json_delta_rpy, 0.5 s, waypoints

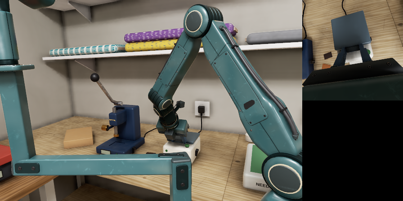R 453 124 956, 54 -35 -77, -54 -84 0, 40. Camera -358 304 1288, 98 -9 -20, -10 -99 -4

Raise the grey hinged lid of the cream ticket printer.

{"arm": {"position": {"x": 10.4, "y": -6.7, "z": 43.7}, "grip": 0.32}}
